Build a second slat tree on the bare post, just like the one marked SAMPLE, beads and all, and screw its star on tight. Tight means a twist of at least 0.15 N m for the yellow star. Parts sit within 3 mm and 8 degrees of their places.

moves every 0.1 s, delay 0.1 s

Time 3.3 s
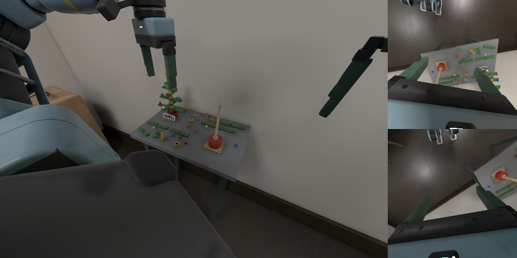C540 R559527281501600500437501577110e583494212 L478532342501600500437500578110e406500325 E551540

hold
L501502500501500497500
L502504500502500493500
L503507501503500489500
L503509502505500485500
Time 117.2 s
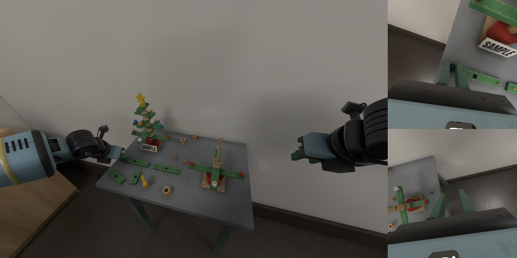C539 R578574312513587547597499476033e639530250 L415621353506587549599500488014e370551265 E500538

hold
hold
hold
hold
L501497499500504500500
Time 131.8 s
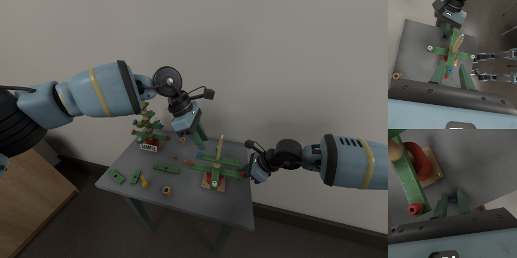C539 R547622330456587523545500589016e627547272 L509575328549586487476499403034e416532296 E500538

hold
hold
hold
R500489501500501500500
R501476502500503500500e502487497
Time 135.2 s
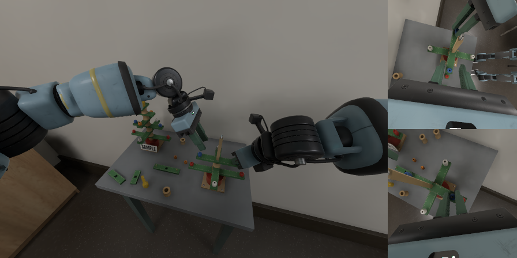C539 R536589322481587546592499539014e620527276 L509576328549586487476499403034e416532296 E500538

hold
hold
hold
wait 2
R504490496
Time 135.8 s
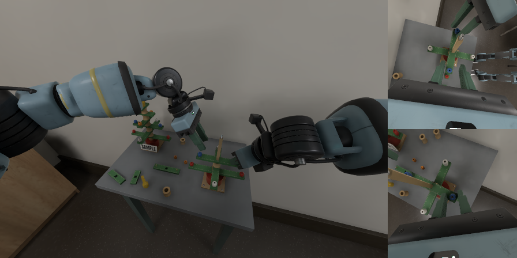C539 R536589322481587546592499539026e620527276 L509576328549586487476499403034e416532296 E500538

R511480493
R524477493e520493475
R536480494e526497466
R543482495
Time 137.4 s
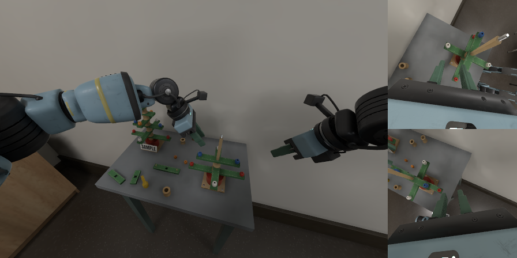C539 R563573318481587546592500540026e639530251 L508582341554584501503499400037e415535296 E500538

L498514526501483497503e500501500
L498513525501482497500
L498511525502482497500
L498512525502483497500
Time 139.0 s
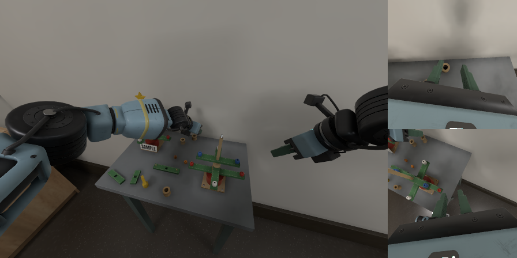C539 R563573318481587546592500540026e639530251 L503607386532572561589499454043e433541300 E500538

L498516509502493500500
L499509504501497500500
L500503501500499500500
hold
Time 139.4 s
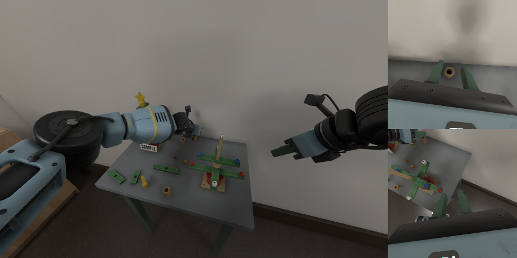C539 R563573318481587546592500540026e639530251 L502612390527571565593500463043e439546300 E500538

hold
L499509500
L498518500
L499521500
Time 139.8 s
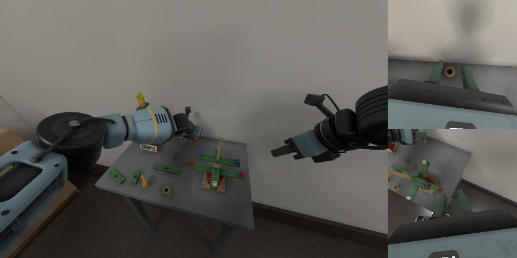C539 R563573318481587546592500540026e639530251 L501616390526571565593500463043e439549300 E500538

L500517500
L500513500
L499508500
hold
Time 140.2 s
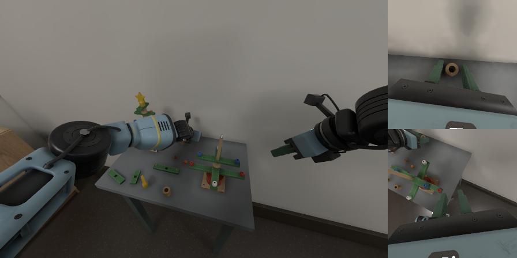C539 R563573318481587546592500540026e639530251 L501622390526571565593500463043e441552300 E500538

L500501500
hold
L501500500500500500460
L500500500500500500460
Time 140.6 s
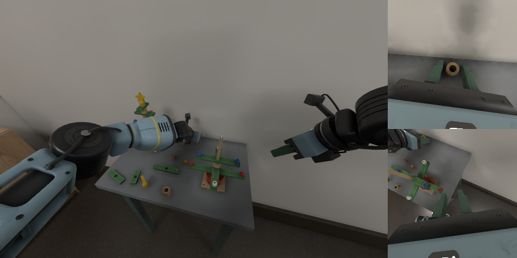C539 R563573318481587546592500540026e639530251 L501622390526571565593500463036e441553300 E500538

L500500500500500500464
hold
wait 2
L501489498
L504476494
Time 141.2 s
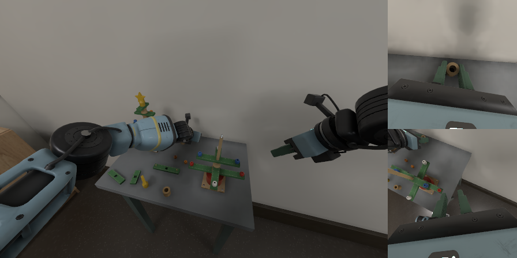C539 R563573318481587546592500540026e639530251 L501622390526571565593500463027e441553300 E500538

L508466488e494470501
L513463480
L517462475
L518464471
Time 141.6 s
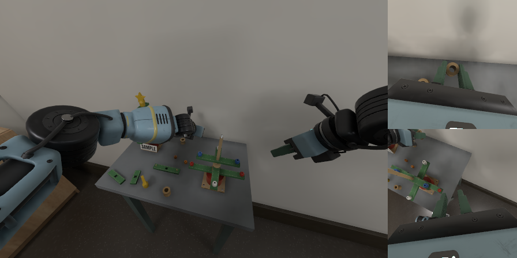C539 R563573318481587546592500540026e639530251 L505609385526571566593500463027e438542300 E500538

L517464470
L516464469e499468494
L512463469
L508461470
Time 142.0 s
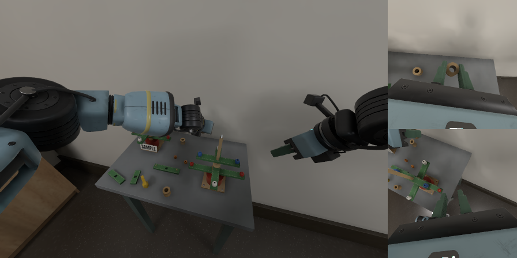C539 R563573318481587546592500540026e639530251 L513592371527571566593500463027e436528298 E500538

L504461469
L503462468
L504465465e494470487
L506467463
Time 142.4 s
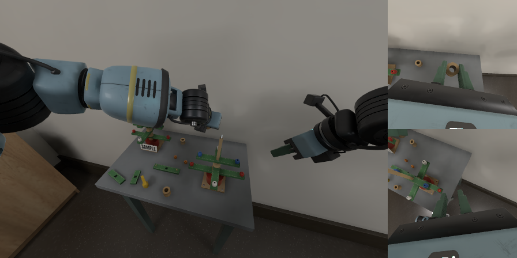C539 R563573318481587546592500540026e639530251 L515575357527571566593500463027e432515294 E500538

L508469461
L509472461
L510477462
L510483465e503492495
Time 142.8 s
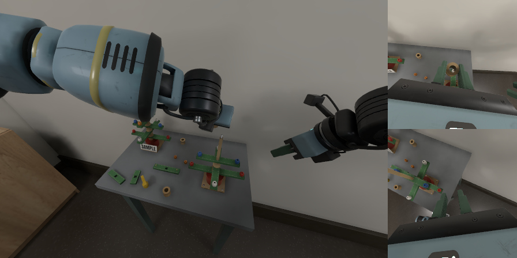C539 R563573318481587546592500540026e639530251 L518561340527571566593500463027e431504288 E500538

L508493473e504500500
L505503483
R500500501 L503504492
hold
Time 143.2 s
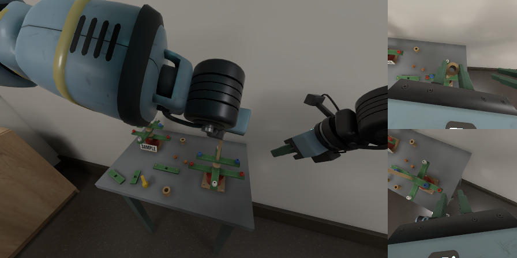C539 R563573318481587546592500540026e639530251 L522557328527571565593500463027e433502287 E500538

hold
hold
L500505501
L500509501
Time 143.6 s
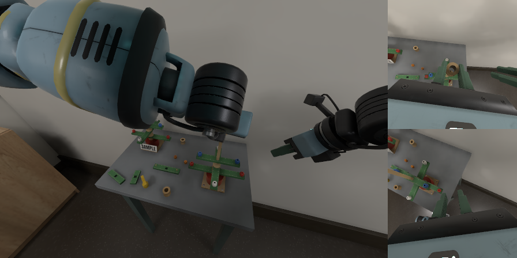C539 R563573318481587546592500540026e639530251 L522558327527571565593500463027e433502287 E500538

L500511500
L500511500
L500509500
L500507500
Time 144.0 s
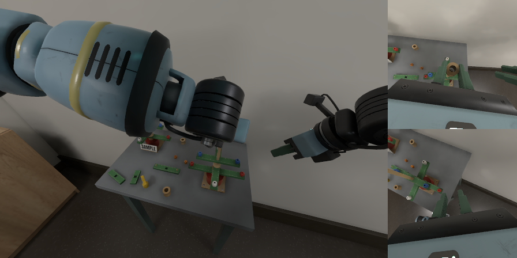C539 R563573318481587546592500540026e639530251 L522563327527571565593500463027e433504289 E500538

L500507500
L500511500
L500518500e503506504
L500524500e505509505
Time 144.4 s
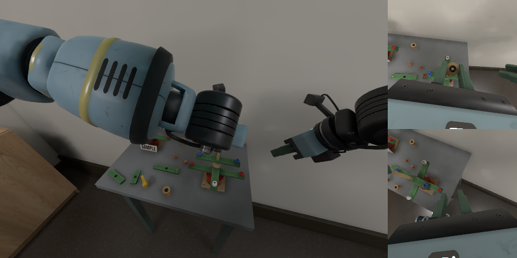C539 R563573318481587546592500540026e639530251 L522567328526571565593500463027e434506289 E500538

L500528500e505513507
L500531500e505516508
L500530500e505517508
L500529500e506516507
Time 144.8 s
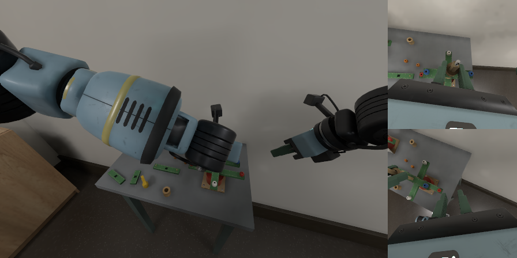C539 R563573318481587546592500540026e639530251 L522582328526571565593500463027e437513293 E500538

L500521500
L500512500
L500506500
hold
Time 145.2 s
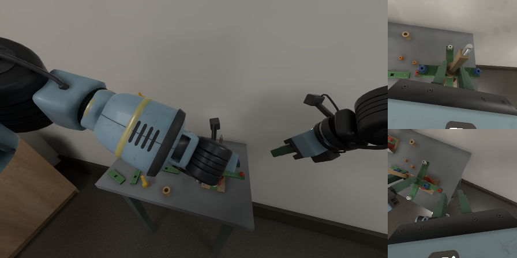C539 R563573318481587546592500540026e639530251 L522588328526571565593500463027e438517295 E500538

hold
L500500500500500500511
hold
hold
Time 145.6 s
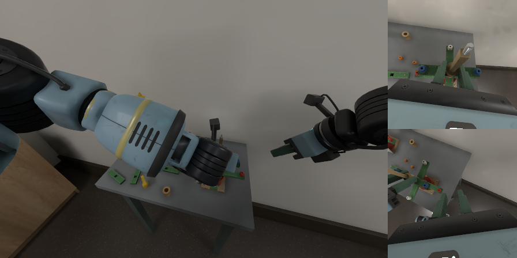C539 R563573318481587546592500540026e639530251 L522588328526571566593500463035e438517295 E500538

hold
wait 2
L496491494
L490482487
L482479485499500500500
